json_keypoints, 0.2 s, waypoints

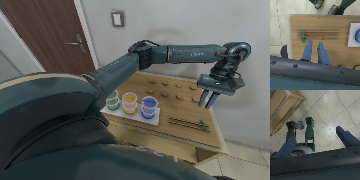R 281 -265 337, 0 0 -100, 0 -100 0, 110. L 475 31 143, -27 -11 -96, -30 95 -2, 16. Base. Head 45 43. Camera 88 58 466, 52 52 -68, 71 -71 0
{"right": {"points": [281.2, -265.3, 457.1, 281.3, -200.5, 337.1, 281.4, -330.5, 337.2]}, "left": {"points": [506.9, 44.7, 257.9, 469.2, 48.7, 142.6, 480.3, 14.1, 143.5]}, "base": [0.0, 0.0, 0.000], "head": [0.786, 0.752]}

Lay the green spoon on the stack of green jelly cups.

{"right": {"points": [281.4, -265.1, 457.1, 281.5, -200.1, 337.1, 281.5, -330.1, 337.1]}, "left": {"points": [520.5, 8.6, 224.0, 480.3, 8.2, 109.5, 495.9, -24.6, 109.8]}, "base": [-0.1, 0.1, 0.000]}
